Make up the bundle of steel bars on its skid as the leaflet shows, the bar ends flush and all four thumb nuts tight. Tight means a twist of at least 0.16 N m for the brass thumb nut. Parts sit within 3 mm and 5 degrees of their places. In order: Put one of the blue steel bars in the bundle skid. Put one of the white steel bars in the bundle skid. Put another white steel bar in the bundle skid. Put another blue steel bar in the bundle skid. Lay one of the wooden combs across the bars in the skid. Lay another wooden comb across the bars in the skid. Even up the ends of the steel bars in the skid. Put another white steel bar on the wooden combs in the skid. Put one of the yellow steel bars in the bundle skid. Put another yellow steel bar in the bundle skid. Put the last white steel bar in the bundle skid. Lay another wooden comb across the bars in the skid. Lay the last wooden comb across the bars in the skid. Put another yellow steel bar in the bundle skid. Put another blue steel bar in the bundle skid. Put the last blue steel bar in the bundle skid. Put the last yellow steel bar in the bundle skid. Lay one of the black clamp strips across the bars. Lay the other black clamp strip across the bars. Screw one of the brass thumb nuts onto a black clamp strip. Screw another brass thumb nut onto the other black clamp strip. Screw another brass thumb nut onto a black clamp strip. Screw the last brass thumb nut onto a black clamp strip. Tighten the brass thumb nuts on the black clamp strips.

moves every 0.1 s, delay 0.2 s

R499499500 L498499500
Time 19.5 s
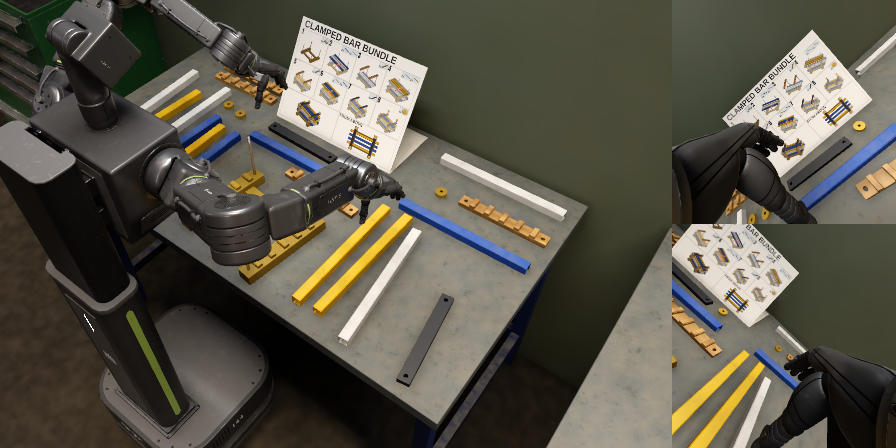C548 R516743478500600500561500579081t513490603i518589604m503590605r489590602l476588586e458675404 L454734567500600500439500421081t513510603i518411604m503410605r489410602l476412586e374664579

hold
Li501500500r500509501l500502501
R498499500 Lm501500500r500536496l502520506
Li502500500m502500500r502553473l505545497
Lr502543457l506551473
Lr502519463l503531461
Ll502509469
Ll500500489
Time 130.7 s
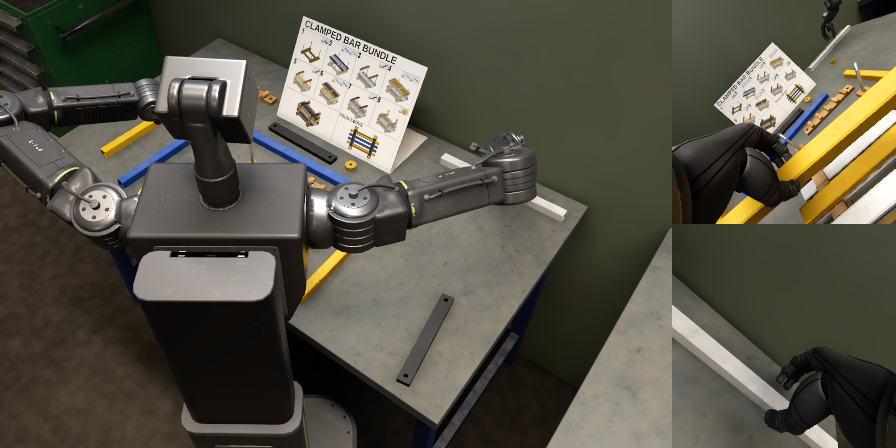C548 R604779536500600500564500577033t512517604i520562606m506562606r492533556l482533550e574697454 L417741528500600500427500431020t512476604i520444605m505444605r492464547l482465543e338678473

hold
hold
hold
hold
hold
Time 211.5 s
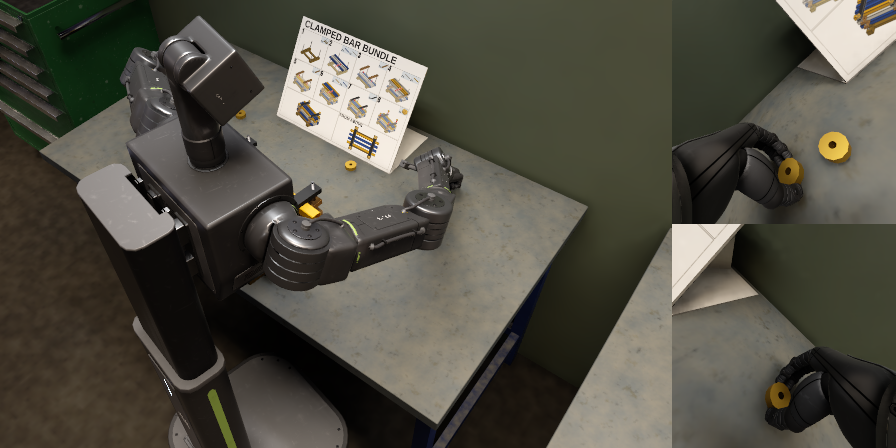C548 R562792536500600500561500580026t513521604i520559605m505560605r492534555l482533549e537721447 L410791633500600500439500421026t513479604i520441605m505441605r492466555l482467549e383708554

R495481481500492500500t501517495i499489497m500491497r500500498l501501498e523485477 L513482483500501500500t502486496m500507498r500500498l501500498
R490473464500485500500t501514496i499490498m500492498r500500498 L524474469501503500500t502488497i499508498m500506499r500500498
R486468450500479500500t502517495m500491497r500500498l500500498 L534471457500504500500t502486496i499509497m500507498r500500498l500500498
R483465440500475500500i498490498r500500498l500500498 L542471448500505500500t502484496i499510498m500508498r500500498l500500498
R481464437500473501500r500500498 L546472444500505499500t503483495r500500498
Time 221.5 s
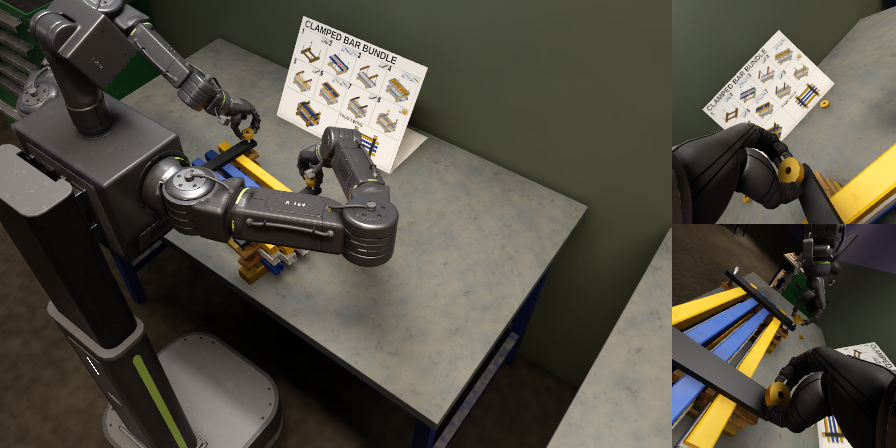C548 R480752509499600503440497580024t513521604i520558605m505557605r492536547l482535542e509694419 L438751552502600502428503431024t513479604i520442605m505444604r491464547l482465542e361679574

R499502499499500500500 L498502500499500500500
R499505499 L498505500499500501500
R499506500499500499500 L498506500t501482495m501506499
R498505500t501513497i499492498m500495498 L499506499499500501500t501487497i499508498m501504499
R498503500t500504499i500497499m500498499 L499503500t500496499i500503499m500502499
R496501501t500499500i500501500m500501500 L500501502t501501500i500499500m499500499
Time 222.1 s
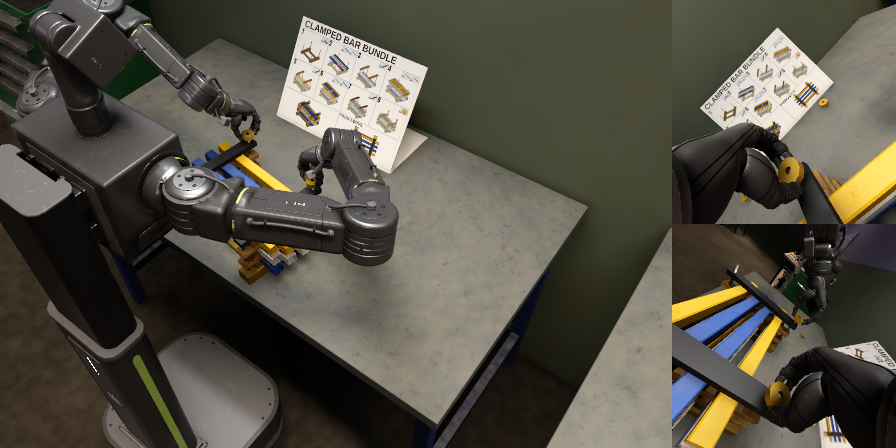C548 R481753509499600502440498580024t513521604i520558605m505557605r492536547l482535542e509695419 L437753552501600501428502431024t513479604i520442605m505443604r491464547l482465542e361680574

R489500501499500500500t500499500 L500500508t501502500m499500499
R482499503498500499500t500499500i500502500m500502500 L500500516500500501500t500502500i499498500m500499500
R478499508498500499500t501500500i500503500m500503500 L504500521t500501500i500497500m500497500e499496499
R478499514t502499499i500505500m500505500r500499501l500499501 L509500522t499501500i500495500m500495501r500501501l500501501
R483499520m500505500r500499504l501498502e503497526 L516500518m500495501
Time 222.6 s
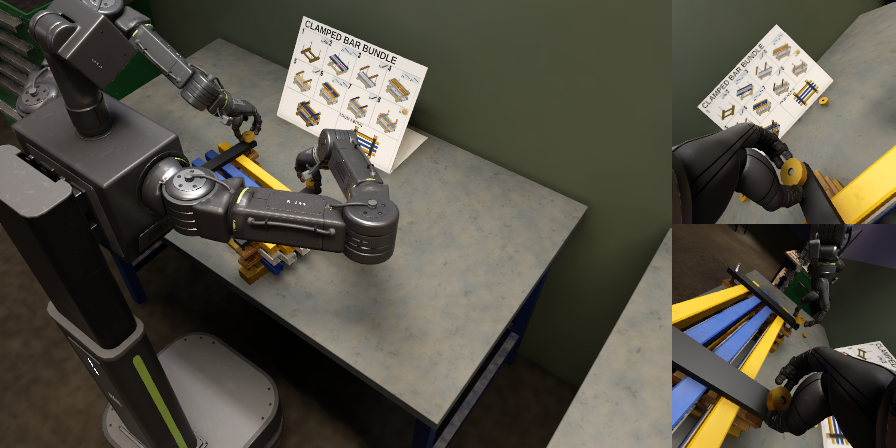C548 R477754509500600501440500580033t511513605i521560605m505559605r492536547l482535542e510695423 L438754555500600500428500431033t514486605i520440605m505442604r491464547l482465542e360680574

R491500523t499506499i499503500r500499503l500499503 L520500511t501494500r500501505l500501503
R502499521t497508500r500499505l500499503 L520500501m501498500r500501504l501502504
R511500516t493508500r500499504l500499505 L518499491t506492500l501501505
R517500506t492504500m501500500r500499504 L511500483t508494499m500499500r500500504
R519500497t492500500r500500502 L503500477t509498500
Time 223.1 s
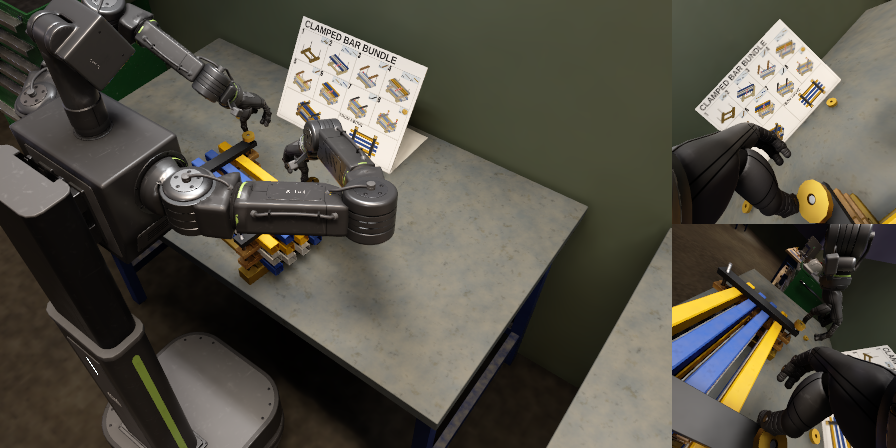C548 R472754517500600499440501580038t519514604i520564605m505564605r492534551l482533545e510694431 L443754561500600500428500431040t507489604i520435605m505437605r491466551l482467546e363679573

R516499488t497498500 L493500478t509503500l500500502
R511499483t499494501 L485500481t507507501r500500502e497499501
R503499480t501492501 L479500490t503511502e491498501
R495499480t503491501l500500501 L478500498t498514502
R487500485t505492501 L481500508t495513502
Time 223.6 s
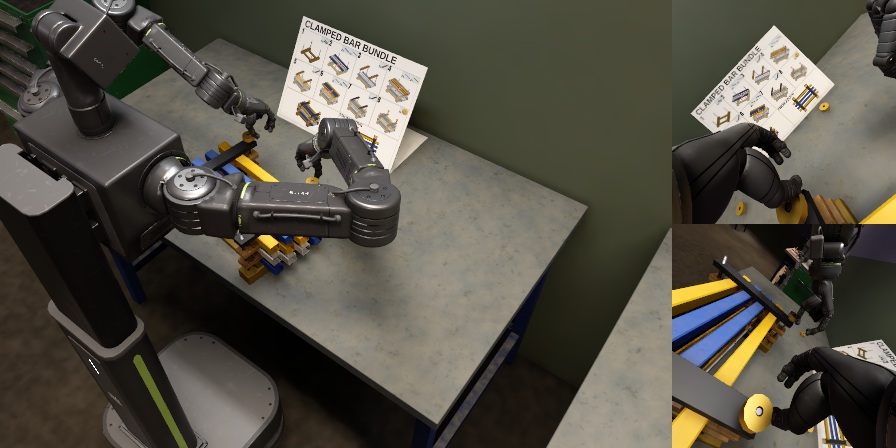C548 R480754516500600500440500580032t508520604i520565605m506565605r492534555l482532549e510694426 L444754553500600500428500431028t521476602i520435605m505436605r491466555l482467550e366679573

R481500492t508496501 L487500516t494511501
R479500502t509500500 L496500520t492505501
R480500510t508504500 L505500520t491500500
R486500516t506507500 L513500515t490494500
R493499520t502510500 L518500509t492489500
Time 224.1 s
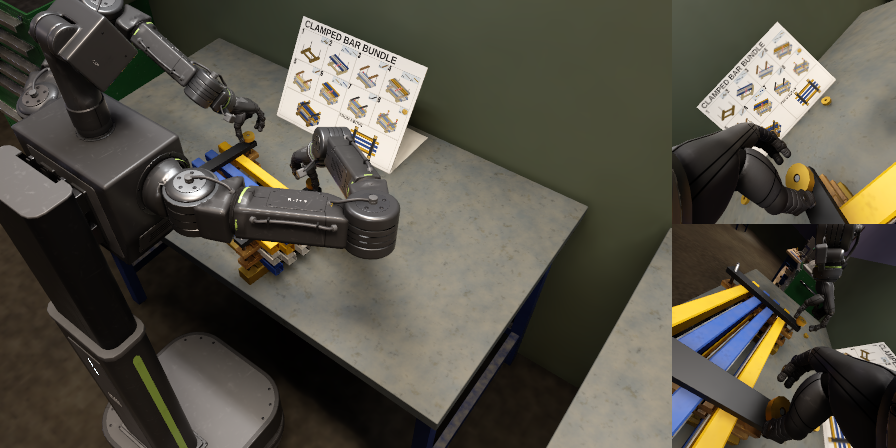C548 R475754511501600500440500580047t513505604i520565605m506565605r492534555l482532550e510695425 L439754557500600500428500431049t518497605i520435605m505436605r491466556l482467550e360679574

R502499519t498511500 L519500500t497486500
R510499516t496510500e501496513 L516500491t503485500
R516500507t494506500e500498505 L510500483t507488500
R519500498t492502499e500498495 L503500479t509493500
R517500489t493498500 L493500478t510499501
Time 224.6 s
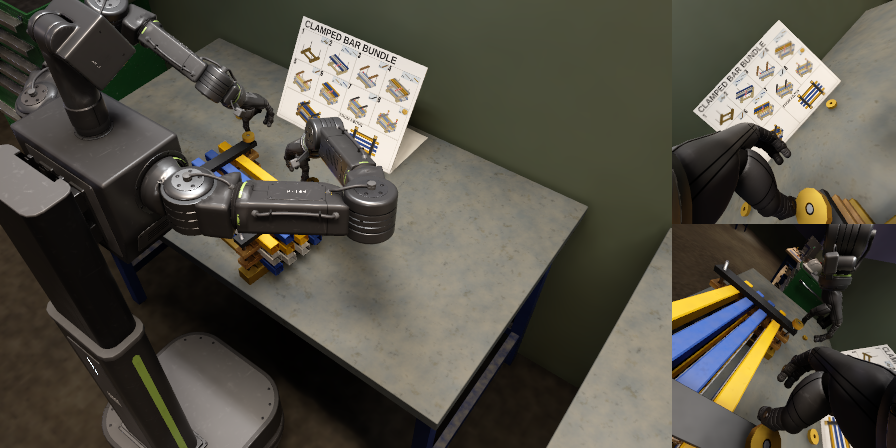C548 R474754519500600499440501580034t519518604i520565605m506565605r492534555l482532550e510694432 L446754560500600500428500431036t503484603i520435605m505436605r491466556l482467550e366680573

R512499482t494494500 L486500481t510505502e498498500
R504499479t497490501 L480500488t508512503
R495499479t500488501 L478501497t503519504
R486499484t504489501 L480502506t497523504
R480499492t507493501 L485502515t494523503
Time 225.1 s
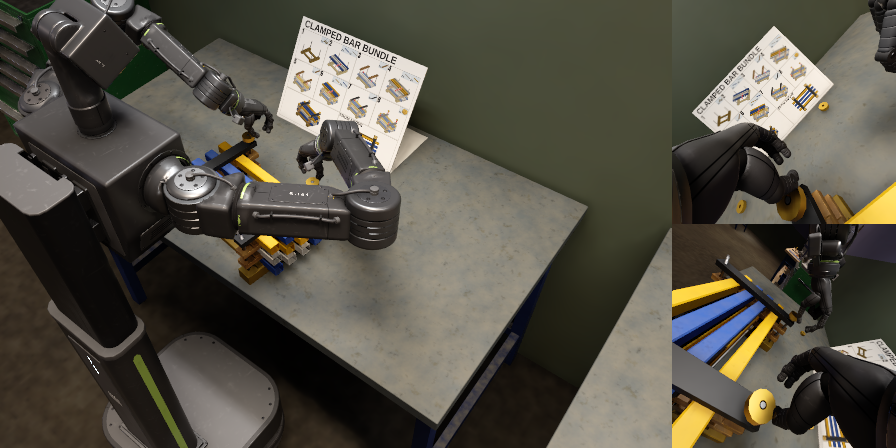C548 R480754514500600500440500580033t506519603i520565605m506565605r492534555l482532550e510694425 L443754553500600500428500431022t522470602i520435605m505436605r491466556l482467550e365679573

R478500502t508497501 L494501521t490517501
R480500511t508502501 L504501521t490507499
R486500517t506507501 L513500516t490499499
R493500520t503511500 L518500508t489492499
R502500519t499513500 L519499499t494488500
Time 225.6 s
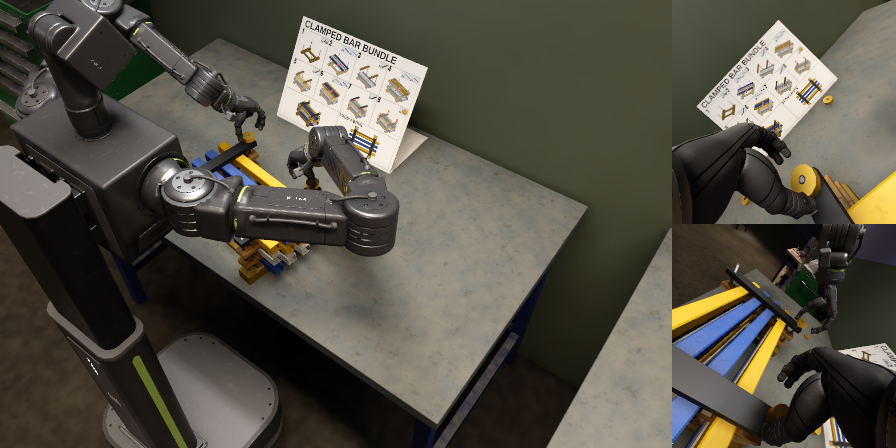C548 R474754512501600500440501580049t513503604i520565605m506565605r492534555l482532550e510694425 L440754558500600500428500431053t518501604i520435605m505436605r491466556l482467550e360680574

R510500516t495511500 L517500491t501487500e520498496
R517500507t494507500 L510499484t507487501
R519500498t492502500 L503499479t512490501
R517500488t495499500 L494500477t513496501
R511499482t495494500 L486500480t513503502
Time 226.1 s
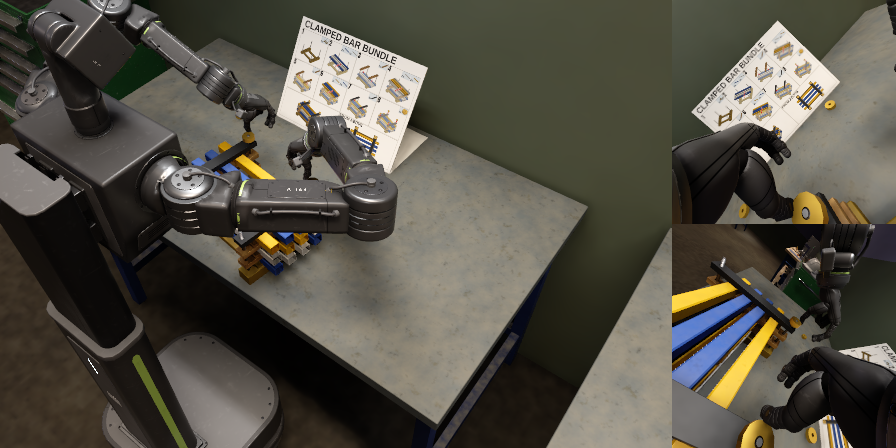C548 R476755519500600499440501580033t516519604i520565605m506565605r492534555l482532550e510695431 L446754559500600500427500431034t501482602i520435605m505436605r491466556l482467550e367679573

R503499479t498491500 L480501487t511511503
R495499479t501489501 L478502496t507519504
R486499484t504490501 L480502506t500523504
R480499491t507494501 L484502514t496524503
R477500502t508498501e501498510 L493502520t492519501
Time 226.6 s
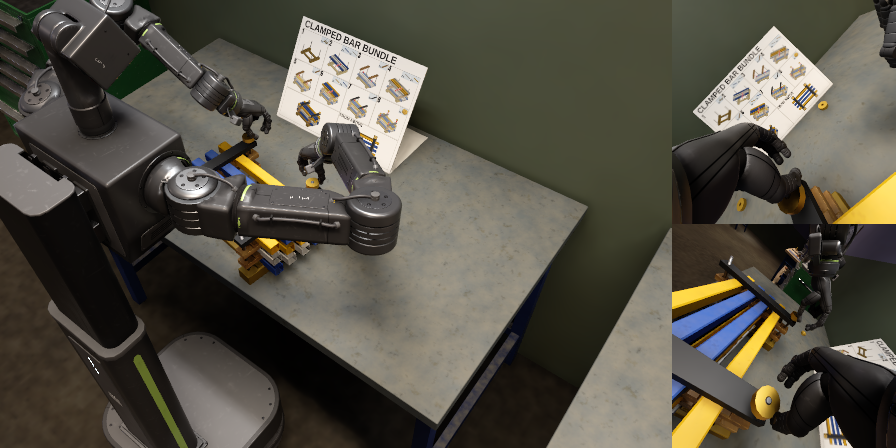C548 R480755512500600500440500580038t506514604i520565605m506565605r492534555l482532550e510695423 L442754553500600500428500431026t525474602i520435605m505436605r491466556l482467550e363680574

R480500511t506502500e502497517 L503501521t490509500
R487500517t504506500 L513501516t490501500
R494500520t501509500 L518500509t491494501
R503500519t498510500 L519500500t492488500e519498496
R511500515t495509500 L518500492t499485501
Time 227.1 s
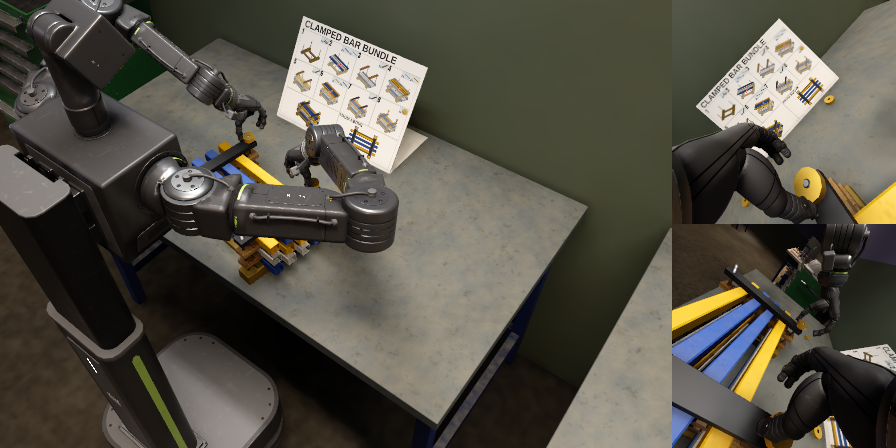C548 R472755514501600500440501580046t518506605i520565605m506565605r492534555l482532550e510695429 L441754560500600500428499431054t512502604i520435605m505436605r491466556l482467550e362680574

R517500507t493506499 L512500484t505484501
R520500498t492502499 L504500478t512485501
R518500489t493498500 L494500477t515491501
R513499482t495496500 L487500479t518499502
R504499478t498493501 L481501487500499500500t514509503
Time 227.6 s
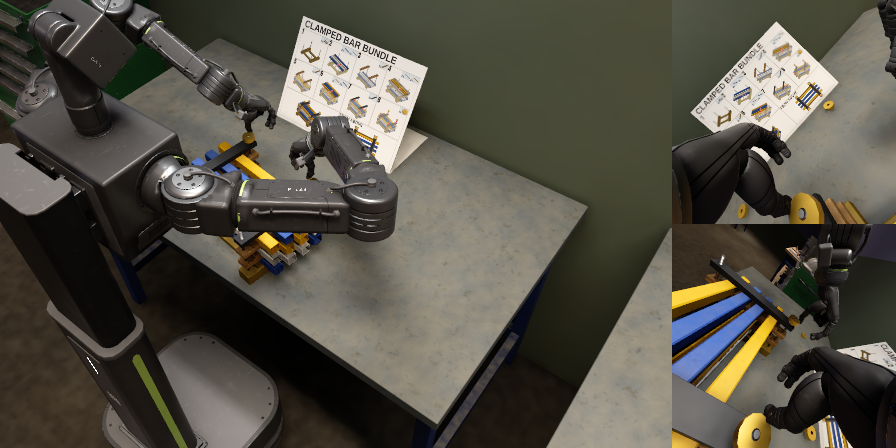C548 R477755519500600499440501580032t513520603i520565605m506565605r492534555l482532550e510695430 L446754557500600500427500431028t500476602i520435605m505436605r491466556l482467550e367679573

R495499478t501492501 L478501495t510516503
R486499484t504492501 L480501506t503522504
R480499492t507495501 L485501514t498525504
R478499502t508498501 L493502520t491522503e491498501
R479500511t508502501e502497518 L502502521t485514501
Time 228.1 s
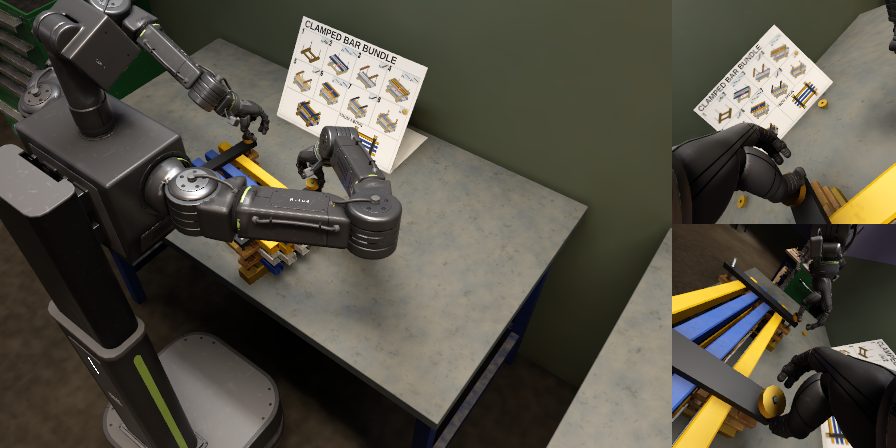C548 R479755511500600500440500580041t506511604i520565605m506565605r492534555l482532550e510695423 L441754554500600500428500431031t529479603i520435605m505436605r491466556l482467550e362680574

R485500518t506506500 L509501518t481508501
R492500521t503509500 L513501512t477500501
R501499521t499511500 L514501505t475491502
R509499518t496511500 L513501498t474485502
R516500511t494508500 L509501492t475479501
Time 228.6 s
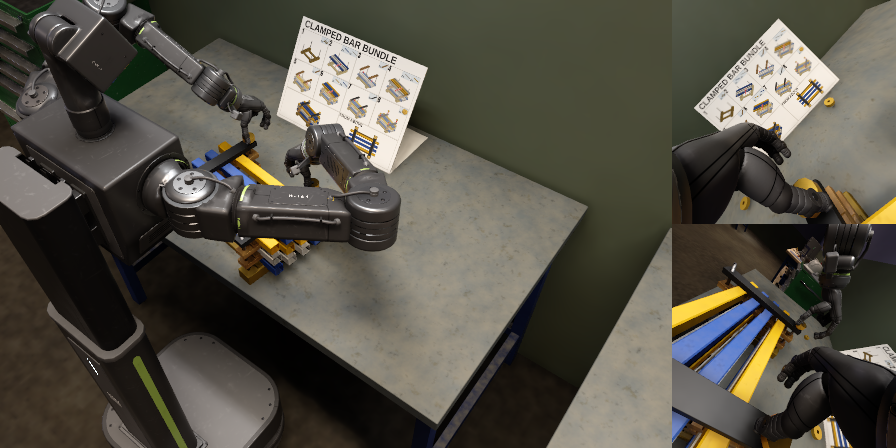C548 R472755514500600500440500580046t520506605i520565605m506565605r492534555l482532550e510694429 L443754558499600499428499430057t533505602i520435605m505436605r491466556l482467550e363679573

R520501502t492503500 L503501488t478475500
R519501493t490499500 L495501487t481471498
R514501485t490493500 L487501489t484470496
R506501480t491487501 L481500495t487472495
R500501478t494480503 L479499501t489476495e483497503
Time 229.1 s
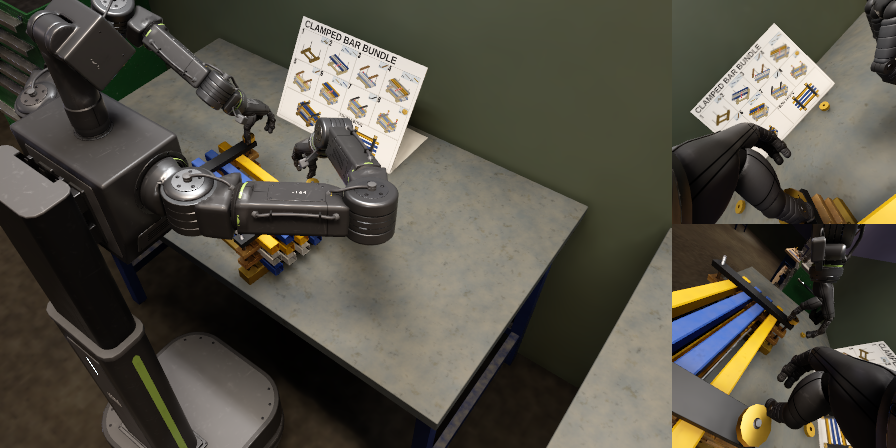C548 R478754517500600500440500580023t515529602i520565605m506565605r492534555l482532550e510695429 L445755553499600499428499430048t513496604i520435605m505436605r491466556l482467550e368680573

R496496483t500478503 L483495504t488481495e484494502
R497492488t503474504 L487491504t485485495e488492501
R498492491t509470504 L489490502t481488495e491493500
R499494495t511480501 L491491502t480490496
R499496499t506501500 L493496502t487493497
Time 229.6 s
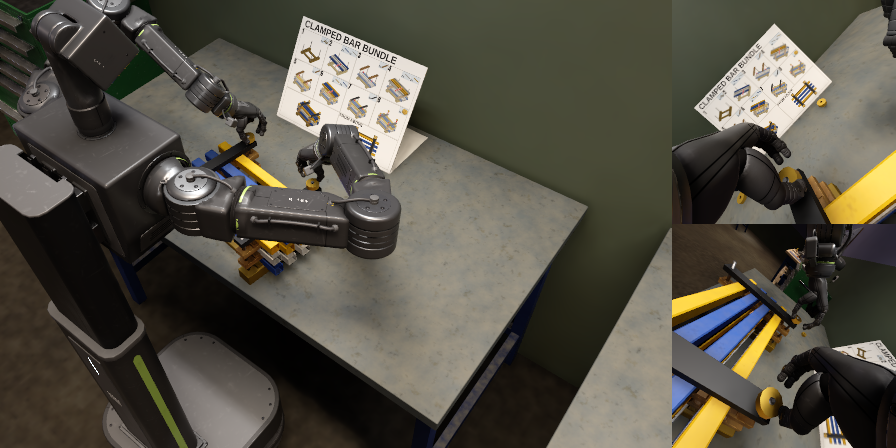C548 R480753510500600500440500580039t505513604i520565605m506565605r492534555l482532550e509694422 L440753551500600500428500430031t518479603i520435605m505436605r491466556l482467550e363678573

Rt503510500 Lt505508503
Lt511513504
Rt500506500 Lt511513503
Lt507507501
Lt503504501
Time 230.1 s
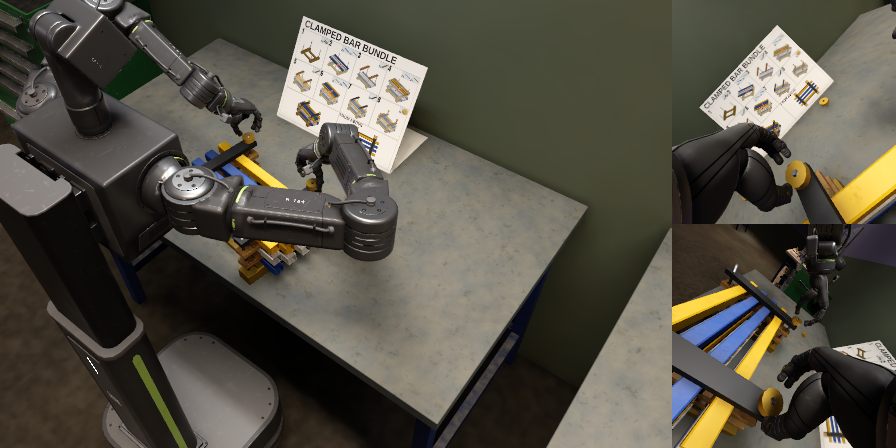C548 R480752510500600500440500580040t513512604i520565605m506565605r492534555l482532550e509694421 L438752552500600500428500431033t508481603i520435605m505436605r491466556l482467550e362677573

R499500500
R499503499 L499504500
R500509498 L499510499
R500511498t500504500i500496500m500496500 L499511498t501494500i500505500m500504500
hold
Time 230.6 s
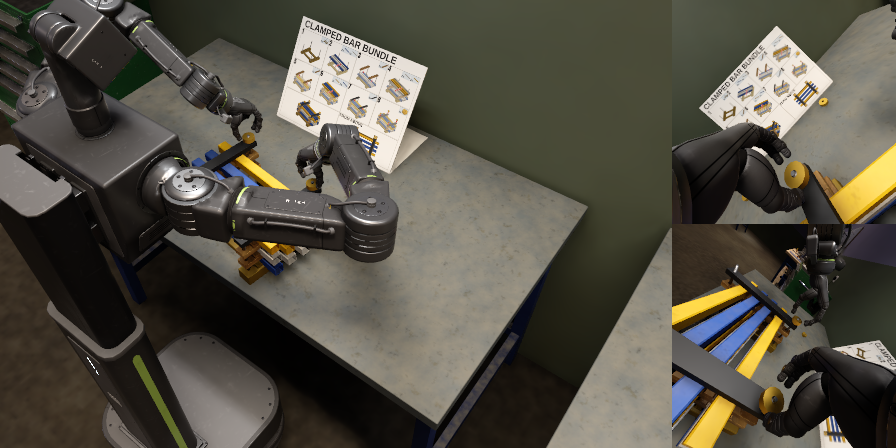C548 R480752509500600500440500580039t513513604i520565605m506565605r492534555l482532550e509695421 L438752552500600500428500431038t512486604i520435605m505436605r491466556l482467550e362678573

R499502499t500504500i500496500m500496500 Li500505500m500504500
Rt500504500i500496500m500496500 Lt500496500i500504500m500504500
Rt500504500i500496500m500496500 Lt500501500i500504500m500504500
Rt500504500i500496500m500496500 Li499500500m500504500
R499499500500504500500i500499500m500498500 L499500500500504500500t500494499i499503500m500502500
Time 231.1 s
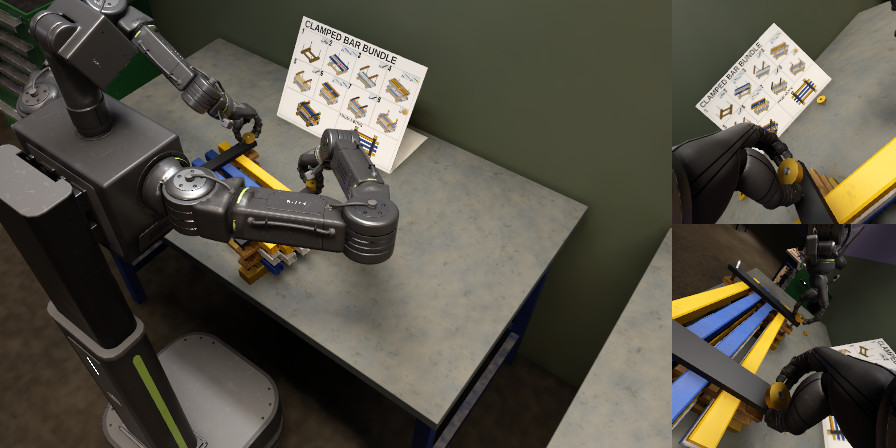C548 R480755509500600500440500580029t513518604i520560605m506560605r492534555l482532550e509695421 L438755552500600500428500431028t513481605i520441605m505441605r491466556l482467550e363679574

R498499500500512500500t501516495i499493498m499493497r500500499l501501498 L498500499500512500500t501480495i499509498m500507497r500500498l500500498
R498499499500519500500t503528490i498487496m499488495r500500497 L498499499500519500500t503471490i499514496m500512495l501500498
R499499499500523500500t504531488i498486496m499486494l501500498 L498499500500522499500t502473490r500500497e484494501
R499499500500523500500t506531488i498485495m500485494r500500498l500500498 L499499500500523499500t501472489i498516495m500514494l501500498
R499499500500524500500r500500498l500500498 L499499500500524500500t499470488i497517494m500515494r500500498
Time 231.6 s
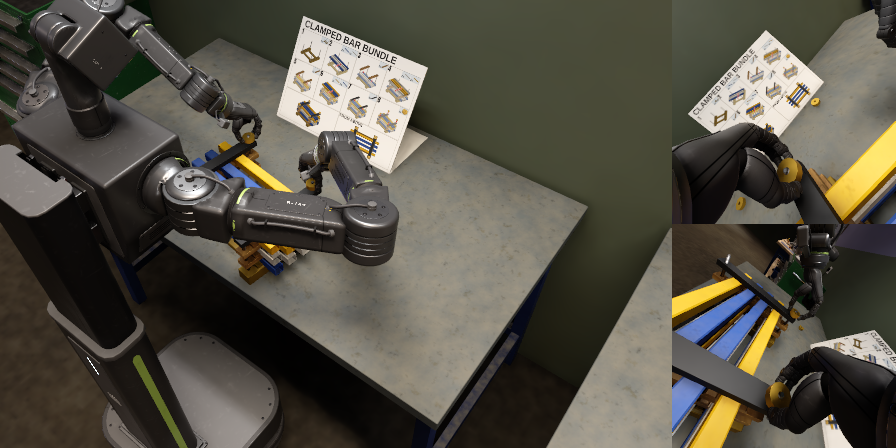C548 R480755509500600500452500588023t510521604i520557605m505557605r492534553l482533548e509695418 L438755552499600500418499442023t515478604i520443605m505443605r491466554l482467549e359679574

R500499500500521500500t510531488m499484494r500500498l500500498 L500499499500521500500r500500498l500500498
R501499500501516499500t510531487i498487496r500500498l500500498 L500499499500516500500t496470487i498518494r500500498l500500498
R501499500501512499500 L499499499500511500500t494470487m500513494r500500498
R501499500500509499500t512531487r500500498l500501498 L499499499500509500500
R500500499500499500500 L500500499500499500500t493470487r500499498l500499498
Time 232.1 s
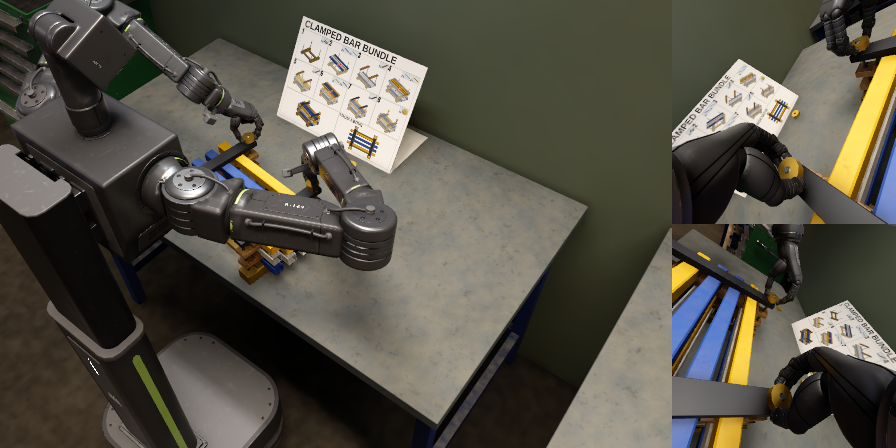C548 R480755509500600500480500598022t508521604i521555604m506558605r492534550l482533545e508695417 L438755552500600500405500469022t519478604i519442605m505444604r492466551l482467546e355676574

hold
Rt511531487m499483493r500501499l500501499 Lt492470487r500499498
hold
Lt491470487m500513495r500499499l500499499
R500500499500502500500
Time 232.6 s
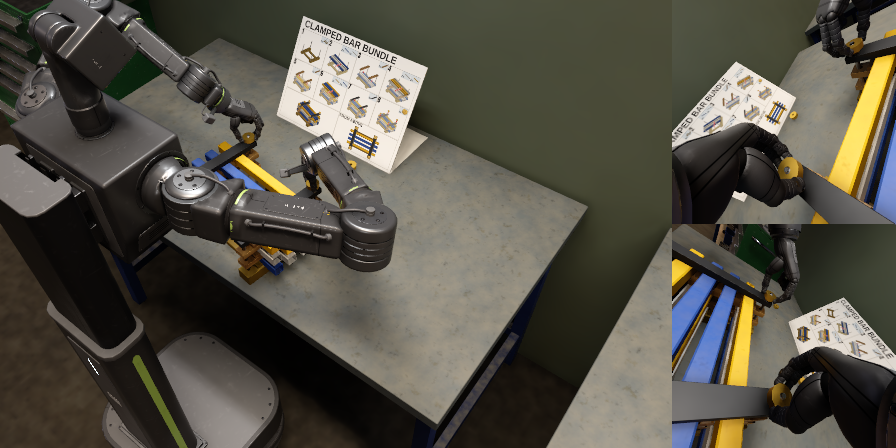C548 R480755509500600500480500598022t510522604i521555605m506558605r492534548l482535544e508696417 L438755552500600500405500469022t518478604i520443605m504444604r492465548l482466544e355677574

R500500499500508500500t511530487r499501499
R500500499500515500500
R500500499500521500500 Lt490470486i499517494r500499499
R500500499500523500500
R501500500500524500500
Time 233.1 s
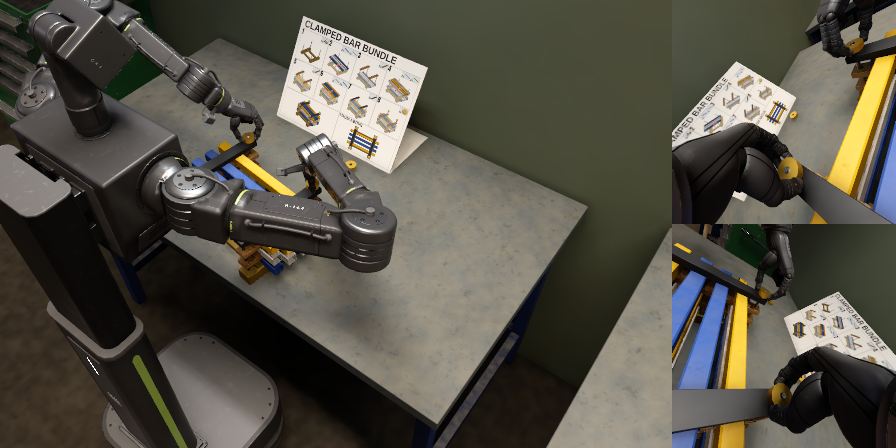C548 R479755509500600500494500600022t512522604i521555605m507558605r491535547l482535543e508696417 L438755552500600500405500468022t517478604i520442605m504444605r492464547l482465543e355677574

R501500499500523500500i497487495m497481492r500501500
R501499499500519499500
R500500500500496500500 L500500500500500500500t490470487i497515495m501514494
Rt513530487i497488496
hold
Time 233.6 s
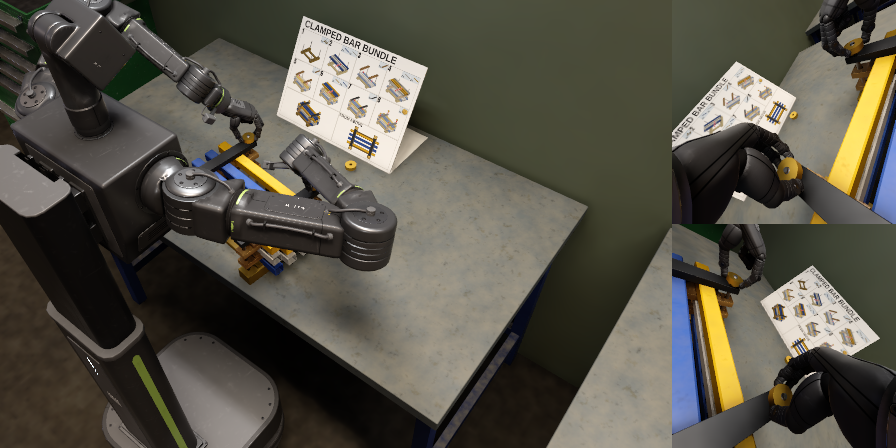C548 R479755509500600500518500598021t510522604i521554604m504559605r491536547l482535543e509698419 L438755552500600500405500468022t516478604i521443605m504444605r492464547l482465543e355677574

hold
L499500500
Rt508520493i498492497m501487495 Lt494479493i499510497m500509496
Rt502505499i499498499m500497499 L500500500t498495499i500502499m500502499
R501500500t500499500i500501500m500501500 Lt500501500i500499500m500499500
Rt500499500i500501500m499501500 Lt500501500i500499500m500499500
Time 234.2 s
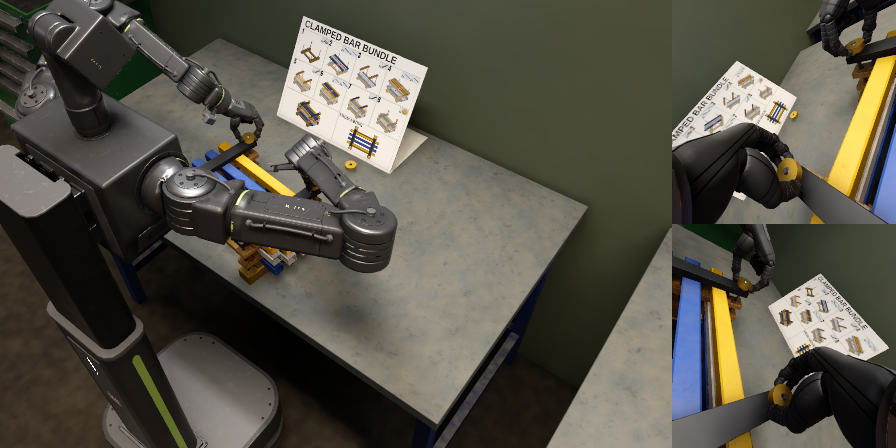C548 R479755509499600500510500600023t512521604i521555604m505559605r491536547l482535543e508698418 L438755552500600500405500468024t515479605i521443605m504443605r492464547l482465543e355677574

Rt501499500i500502500m499502500 L500500500t499501500i500498500m500498500
Rt501499500i500502500m499502500 Lt499502500i500497500m500498500
R499496500t500495500i500505500m500505500r500500501l500500501 L499497501t498507499i500493500m500493500r500500501l500500501
R499485501t500491500i499510501m501507500r500498503 L498490505500497500500t497506499i499495500m501495500r500503503l501502502
R500475504500499500500t500493500i499510501m501504500r500499502l501498504 L496485511500494500500m501496500r500501504l500502504
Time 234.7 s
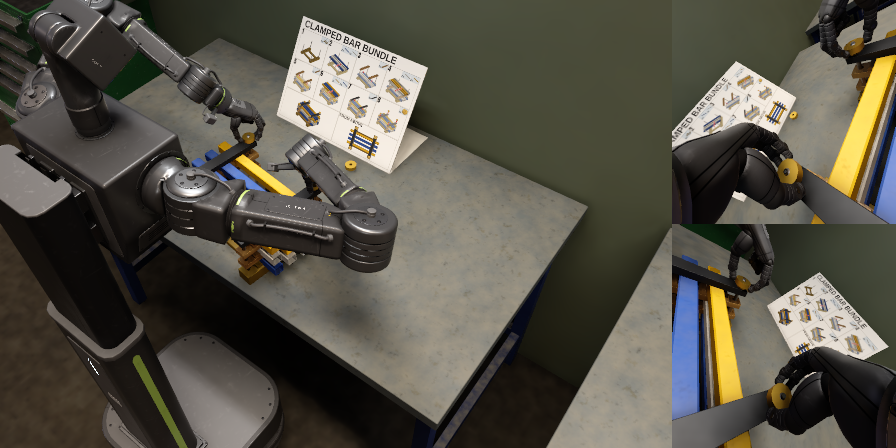C548 R480755509499600500511500599030t512518604i521559605m503563605r491536548l482535543e509698418 L438755552500600500405500468033t515484605i521438605m504439605r492464547l482465543e355677574

R504471511500498500500t501497500i499505500m501501500r500498503l500499503 L493489521500489500500t499500500r500502504l500501503
R508476521500497500500r501498503 L490499531500483500500r500500505
R514491535500495500500i500499500m501500500r500498503l500500501 L488511542500477500500l500499503
R518507545500494500500r500500502l501500501e505500540 L486520550500473500500t500501500i500498500m500498500e492515503
R521524552500494499500r500501503l501499503 L485525555501471500500r500500502l500500501e495517503
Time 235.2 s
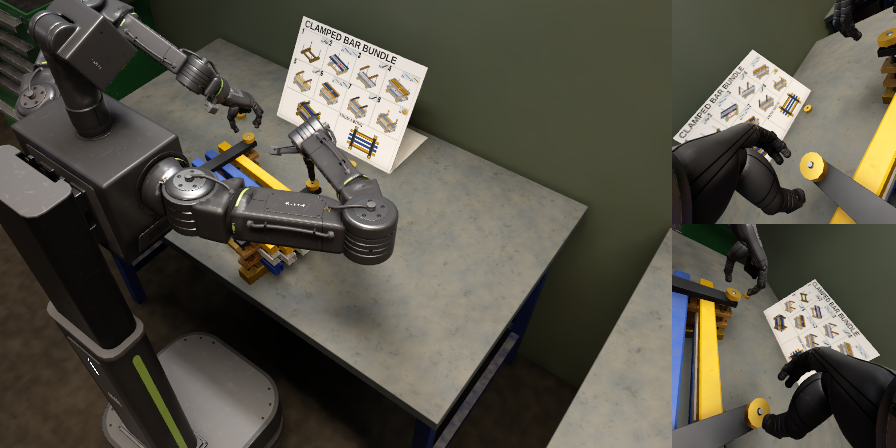C548 R483746516499600500507500600042t513512604i520567605m505567606r492533552l481534547e510695423 L436753562500600500413499451039t513487604i520436605m505435605r492466554l482467547e350677574

R523535554501493499500 L484526556501471500500l501501502e499517502
R523542553501493499500 L484526556501470500500e502517502
R523545553501493499500 L484526556501470500500l500500501
R523546552501493499500 L484526555501470500500
R522546552501494499500 L484526555501470500500
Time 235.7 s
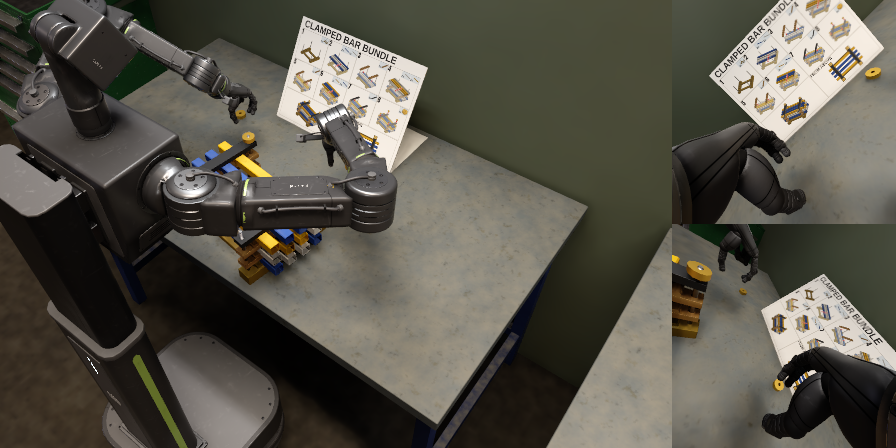C548 R493760539499600499496501600042t513512604i520567605m505567606r492534555l482533550e510700445 L430764587499600499442499418042t513488604i520434605m505433605r492466556l482467550e349684575

R521543550501494499500 L485526556501470500500
R519538544501495499500 L485525555501470500500
R516530535502496499500 L486524551502472499500
R511522524502497499500 L487521545502475500500e524518498
R506512512 L490516535502480500500
